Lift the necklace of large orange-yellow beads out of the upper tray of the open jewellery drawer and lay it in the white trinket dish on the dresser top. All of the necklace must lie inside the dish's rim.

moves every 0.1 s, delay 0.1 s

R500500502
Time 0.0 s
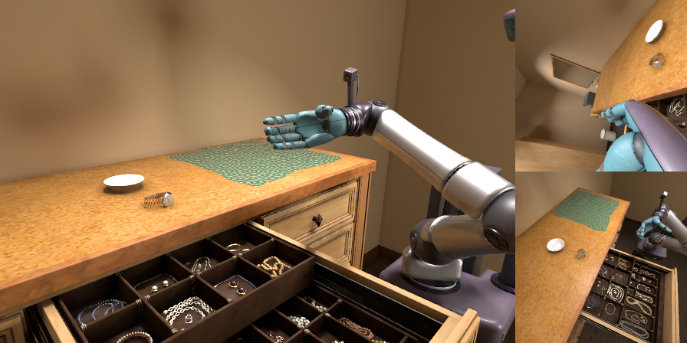C516 R519521410459483410411528536096t515488623i521606624m504606625r487607622l472604602e602556372

Rm500498500
Ri498500500m500481499r500489501l500498501
Ri496500500m500456485r500458494l502476507
R501499502i495500500m502445462r502437467l506446496
Rm502459456r503449447l507439468
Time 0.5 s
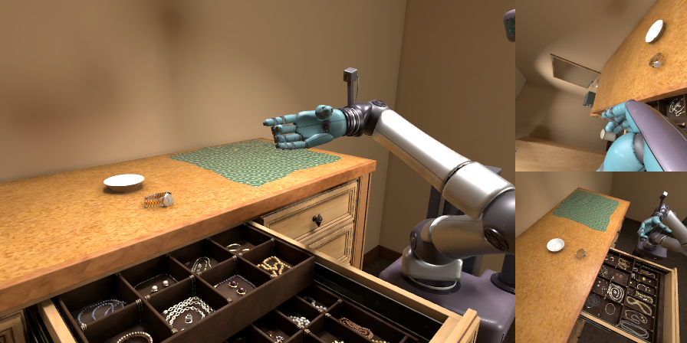C516 R519521410459483410411528536086t515488623i518605624m504572617r487577620l473589608e602556372

Ri498500500m502482469r502477457l505461455
Rl501489465
Rm500499494r500500496l500501484
Rt500501500i500499500m500500495r500501495
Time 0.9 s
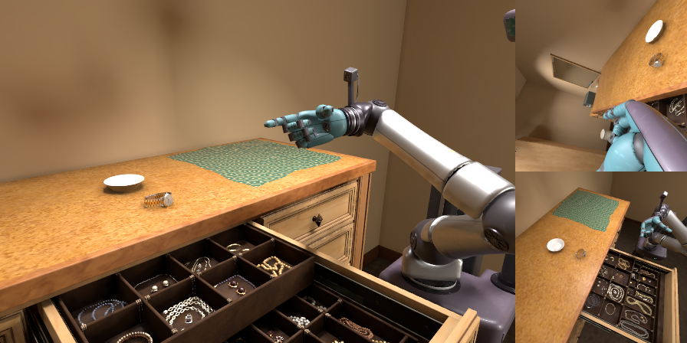C516 R519521410459483410411528536072t515488623i516605624m506543579r490540571l478538564e602556372

R499501502498500498500t500512501i500489501l501500497
R498504503495499494500t500514501i500488501
R497507504491498489500t500513499i499485495r500500499
R497510505487498484500t500511493i500486488
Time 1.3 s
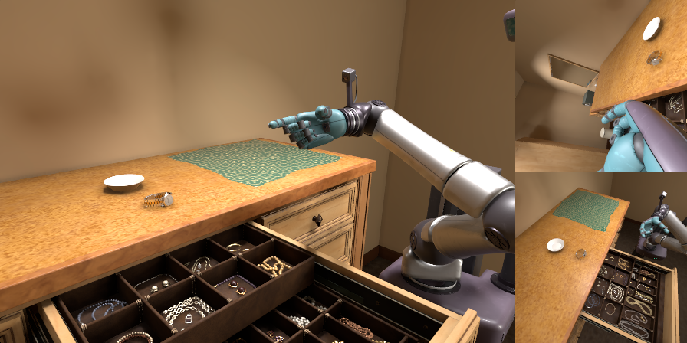C516 R519522410459482411412533534054t515500624i516594625m506544574r490541567l479539560e602555372

R496513505484498479500t501513485i501487483
R495516505481498475500t500511485i501490488
R495518505479499472500t501511489i501490494
R495518505479500471500t501514495i501490499
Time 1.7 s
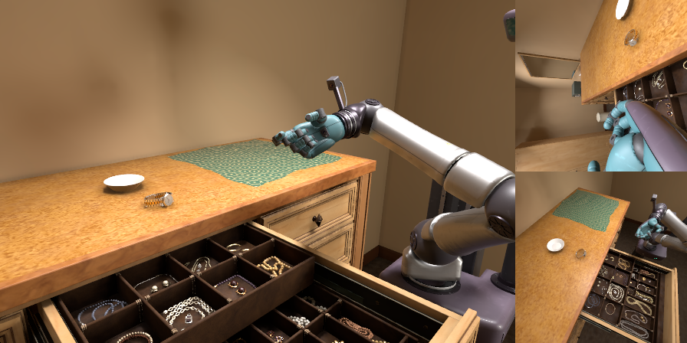C516 R517526411456475414423559523030t516515610i516576608m506544574r490540566l479539560e604551375

R496517505479501470500t502515498i502488500
R496517505479501470500t501509499i501495500e515478517
R496518505479502471500i500495500e520476520
R497517505480503471500t500501500i500496500e517478519
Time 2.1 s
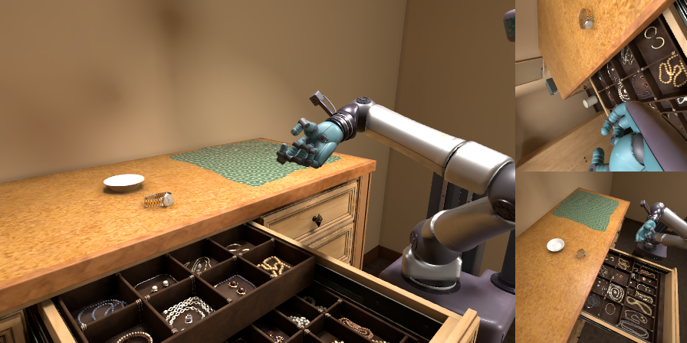C516 R515532412446472420446584507010t517529606i518565608m506543574r490540566l479539560e607546379

R497517504480505471500t499496500i500496499r500500499l500500499
R497517503480506470500t500506497i502488495m500500498r500500497l500500498
R497517503480507470500t500502499i500497499m500500501r500500499l500500499
R497516503481507470500t501510496i501492496m500500499r500500499l500501499
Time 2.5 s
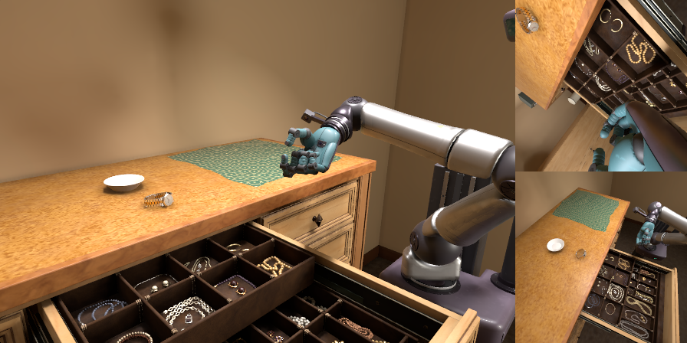C516 R513539414431475432482597483004t517531605i519557606m506543573r490540565l479539559e611540384

R497516504481508471500t500500501i499506502m500500501r500500502l500500501e501488513
R497516503482509470500i499505502e509483519
R498516502482510470500t500496503r500500501e510484519
R498515502482511471500
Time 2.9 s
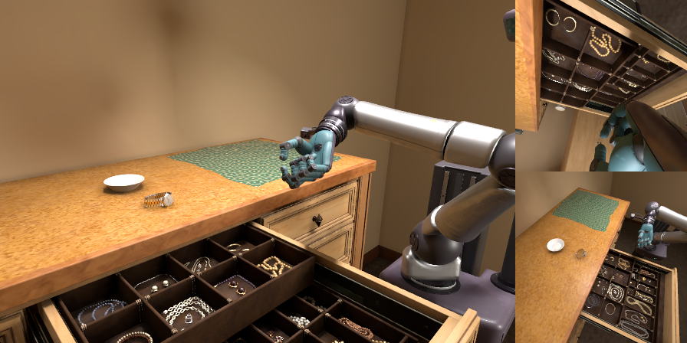C516 R511545415418488443513592462004t517534605i518561607m506543574r490540566l478539559e611535389

R498516503483512471500
R497516502483513471500
R497516502484514471500
R497515502484515471500
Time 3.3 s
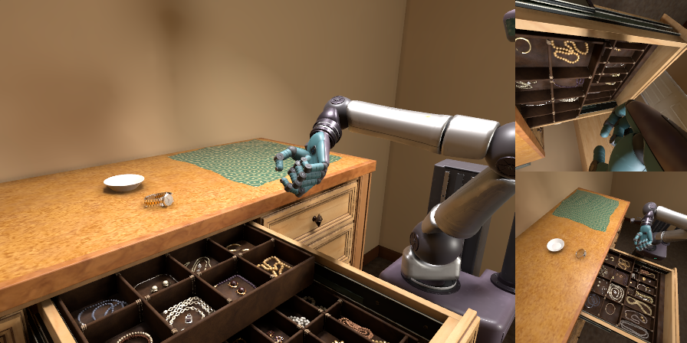C516 R510551416410508457535573441005t518532607i518561608m506543574r490540566l478539560e612532393

R498515502484516471500
R497515502485517471500
R497516502486518472500
R497516501486518472500
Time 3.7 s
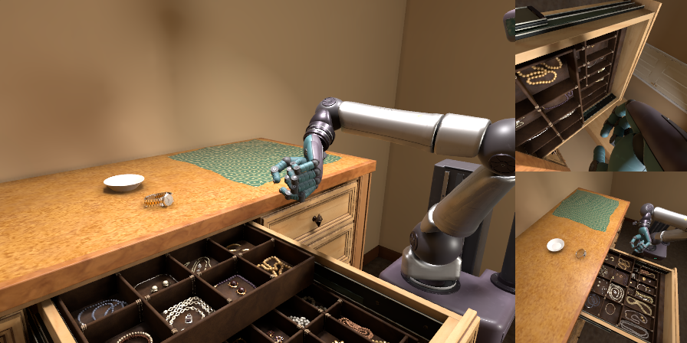C516 R509558416410533470543546422005t518532607i518562608m506543574r490540566l478539560e609531395

R497516501487519473500
R497516501487519473500
R496516501488520473500
R496516501488521473500
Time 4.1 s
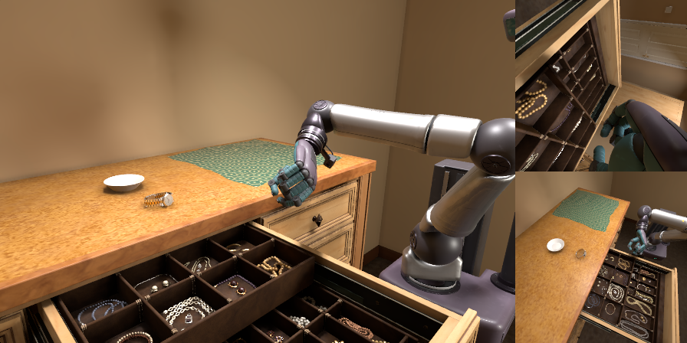C516 R508564417420558483534520408005t518532607i518562608m506543574r490540566l478539560e606531395

R496516501489522473500
R497516501490523474500
R497517501491524474500
R496517501492524474500
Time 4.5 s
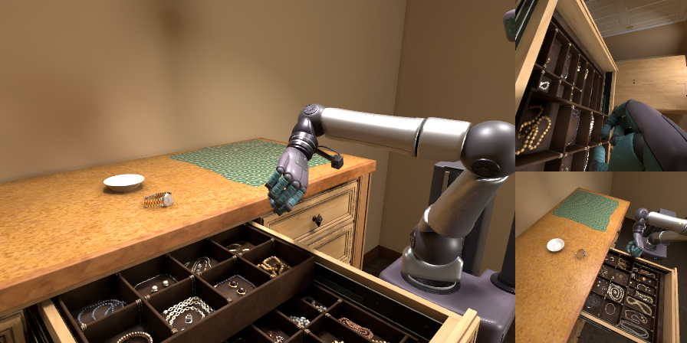C516 R508571417439579493512500401005t518532607i518562608m506543574r490540566l478539560e601532394

R496518501492525475500
R496518501493525475500
R497517502494525477500
R497516502495523479500
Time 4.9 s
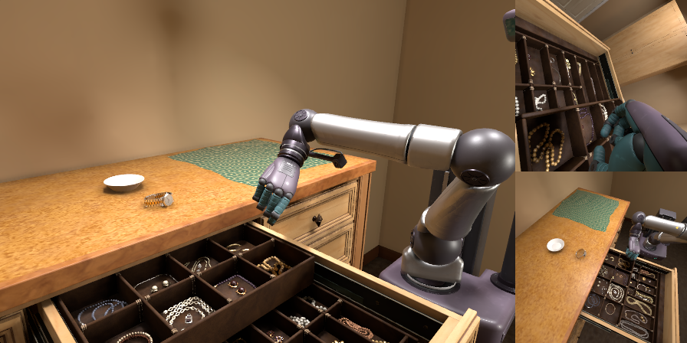C516 R507578417465594499480492402005t518532607i518562608m506543574r490540566l478539560e596535392

R498513502496519483500
R498511501497515487500
R499507501498511491500
R500505501499508494500
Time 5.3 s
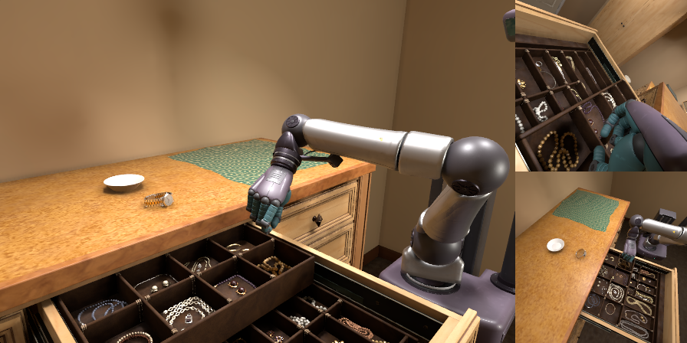C516 R507583418483599501459493409005t518532607i518562608m506543574r490540566l478539560e592538390

hold
R501501501
hold
hold
hold
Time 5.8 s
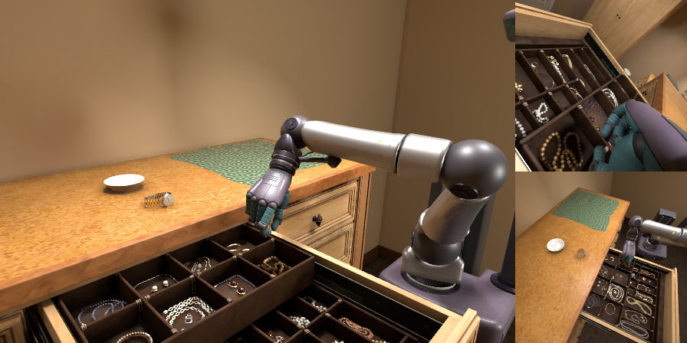C516 R507584418488599501453495412005t518532607i518562608m506543574r490540566l478539560e591539389

hold
hold
R501499502
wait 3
R502507500499500499500
R504516497499500498500
R509525491498498496500
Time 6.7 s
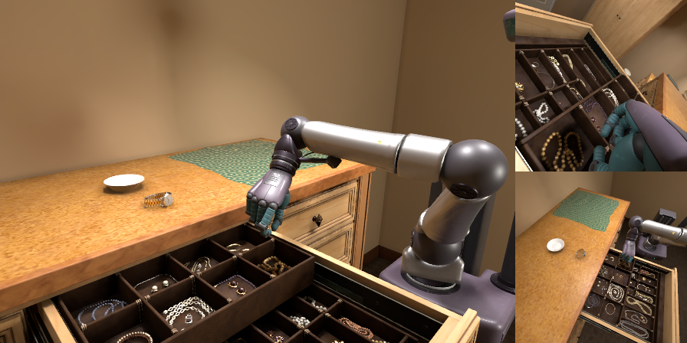C516 R507585418489599500453495412005t518532607i518562608m506543574r490540566l478539560e591539389

R513530486497497494500
R515534484496496494500
R514535486496497494500
R509533491
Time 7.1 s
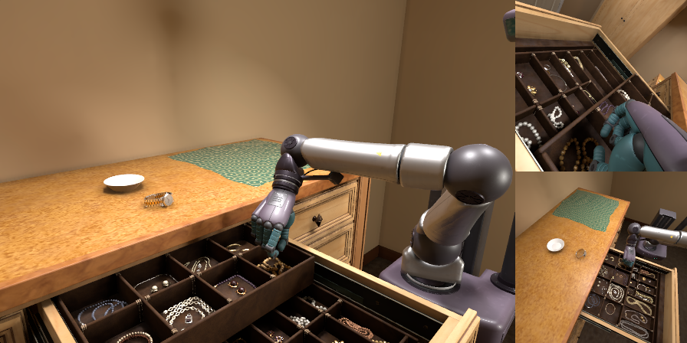C516 R511594413494600497455495411005t518532607i518562608m506543574r490540566l478539560e591541387

R505529497499499498500
R501523500
R501517501
R500510501
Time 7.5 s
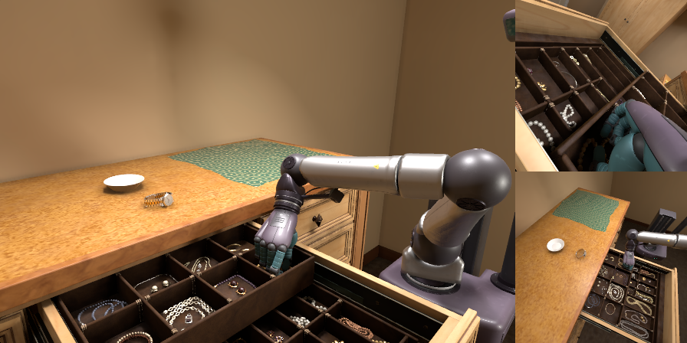C516 R513606411498600495457495410005t518532607i518562608m506543574r490540566l478539560e590543385

R501506501
R500503502
hold
hold
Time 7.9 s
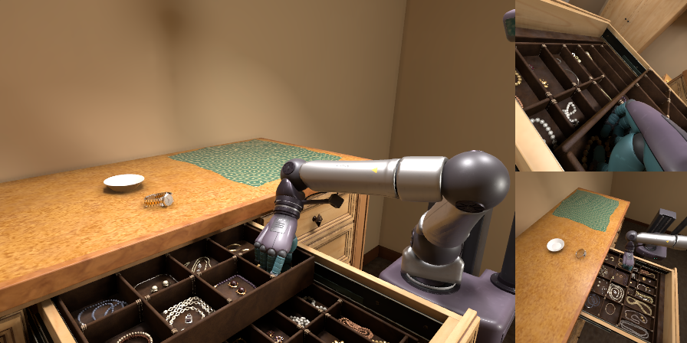C516 R513608411498600495457495410005t518532607i518562608m506543574r490540566l478539560e590543385

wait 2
R501500501
R501501501
R501502501
R500503501
Rt500505500i501495501
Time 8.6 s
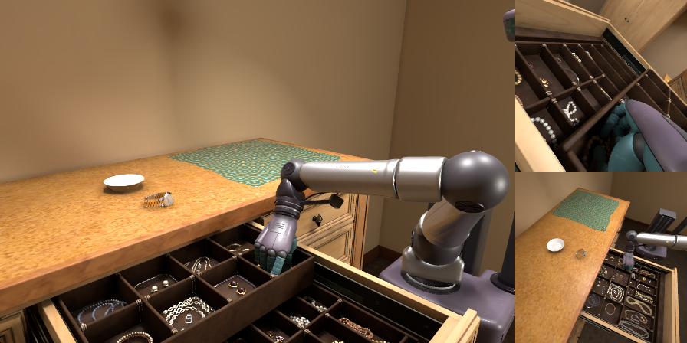C516 R513609411498600495457495410005t518532607i518562608m506543574r490540566l478539560e589543385

hold
Ri501495500
Ri500495500
R501502501i500495500
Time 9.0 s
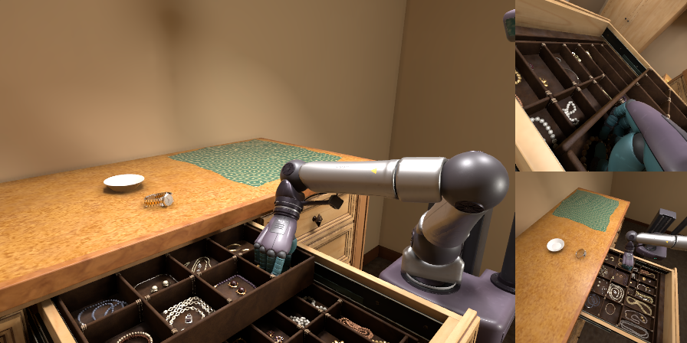C516 R513609411498600495457495410000t518536606i519557608m506543574r490540566l478539560e589543385

Rt500496500i500495500
Ri501495499
Ri501495499
Ri501495499
hold
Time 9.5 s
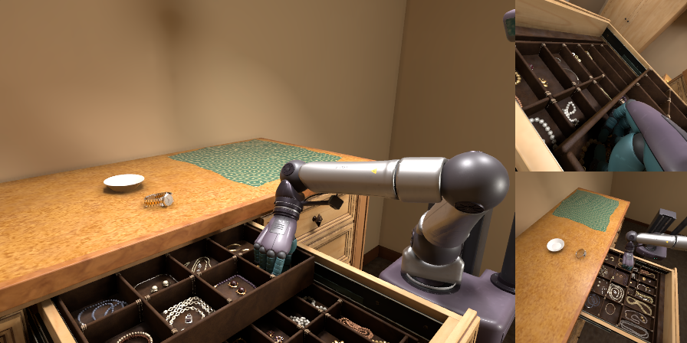C516 R513609411498600495457495410000t518534606i519553608m506543574r490540566l478539560e589543385

Ri500496499
R501503502t500504499i500497498r500500499
Rt501509497i501493496m500500497r500500497l501501498
Rt501512494i502490493
R501502501t501512494i502489493m500500497r500500497l501501497
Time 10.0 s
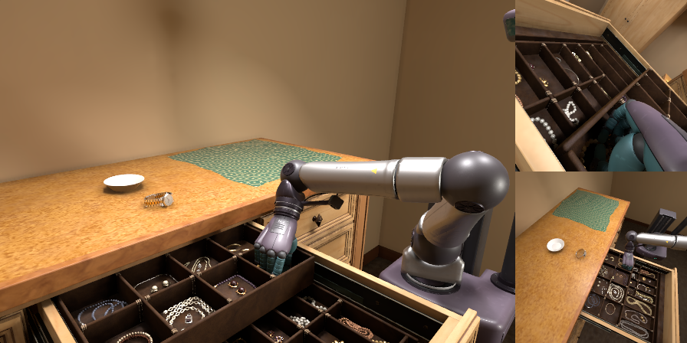C516 R513609411498600495457495410000t518534606i519551607m506543573r490540565l479539559e589543385

Rm500500497r500500497
Ri502488493m500500497l500500498
Rm500500497r500500497l500500498
Rm500500497l500500498
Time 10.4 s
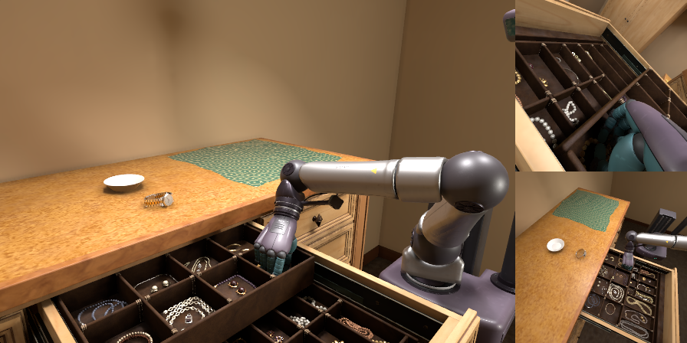C516 R513609411498600495456495410000t518535606i520551608m506543569r490540561l479540556e589543385

Rm500500497r500501497l500501498
R500501501m500500497r500501497l500501498
R500498501l500501498e499496499
R500493501m500501498r500501498l500501498e499491499
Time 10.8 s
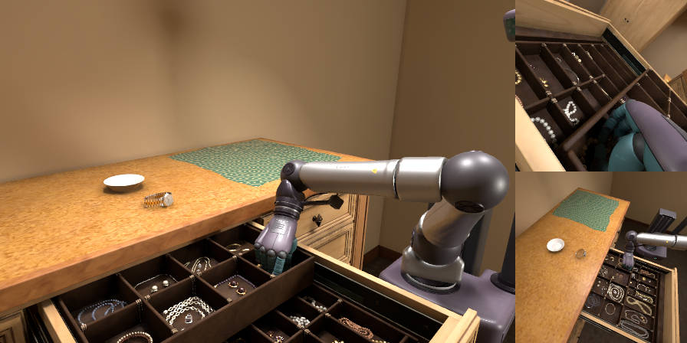C516 R513609411498600495457495410000t518535606i519551608m506543565r490541558l478541553e589543385

R501486501t501512494e499485499
R501479501m500501499r500501499e500479500
R501474501i503488492m500501499r499502499e501475500
R501469501e501472501
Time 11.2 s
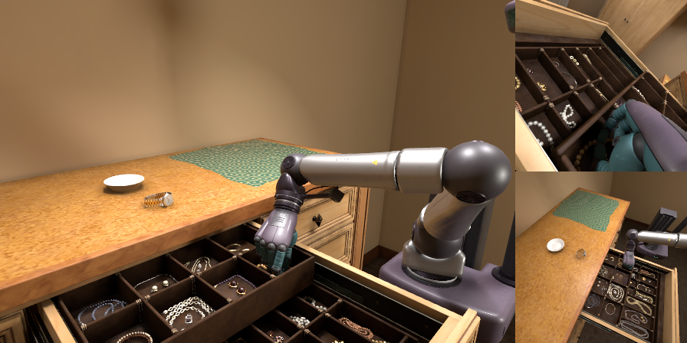C516 R513604411498600495457495410000t517535606i519551608m506545563r490542556l478542551e589539385

R500466501e502471501
R500468501e501472501
R500471501e500473501
R501474502e499474500
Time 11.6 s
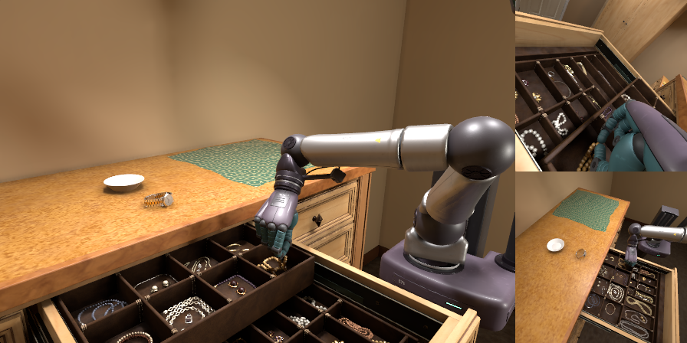C516 R513594411498600495457495410000t517535606i519551608m506545562r490543556l478542551e590529385

R501473502e499474500
R501475502e499474500
R500474501e500474500
R500475501e500474500
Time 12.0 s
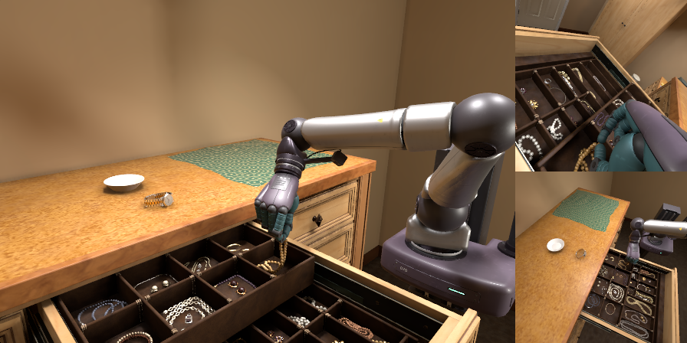C516 R513585411498600495457495410000t517535606i519551608m506545562r490543556l478542551e590520385

R500473501e500474500
R501474501e500474500
R501473501e500474500
R501474501e499475500
